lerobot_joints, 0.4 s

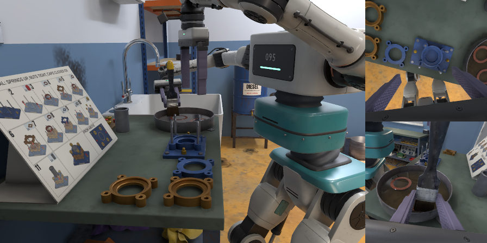R joints 110 96 -124 72 -26 99 -108, 329 -455 72, 11 90 -43, 99 -14 -3, 50. L joints 117 2 -85 84 -63 98 -95, 369 -61 203, 0 0 -100, 0 -100 0, 128. Torso joints 305. Base. Camera 648 726 331, -28 -92 -27, -95 30 -2
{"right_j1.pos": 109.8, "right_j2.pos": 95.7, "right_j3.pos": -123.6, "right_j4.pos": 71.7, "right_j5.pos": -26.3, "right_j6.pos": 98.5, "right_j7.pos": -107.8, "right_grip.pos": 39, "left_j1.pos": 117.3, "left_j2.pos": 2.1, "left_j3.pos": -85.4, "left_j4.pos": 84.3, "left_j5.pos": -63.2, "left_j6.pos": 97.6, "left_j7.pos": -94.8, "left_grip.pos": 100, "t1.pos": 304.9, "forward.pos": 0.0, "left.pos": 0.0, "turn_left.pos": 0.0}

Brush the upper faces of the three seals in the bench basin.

{"right_j1.pos": 109.4, "right_j2.pos": 106.0, "right_j3.pos": -118.8, "right_j4.pos": 80.7, "right_j5.pos": -31.4, "right_j6.pos": 98.5, "right_j7.pos": -107.5, "right_grip.pos": 31, "left_j1.pos": 117.2, "left_j2.pos": 1.9, "left_j3.pos": -85.5, "left_j4.pos": 83.9, "left_j5.pos": -63.2, "left_j6.pos": 97.7, "left_j7.pos": -95.1, "left_grip.pos": 100, "t1.pos": 304.8, "forward.pos": -0.1, "left.pos": 0.0, "turn_left.pos": 0.0}
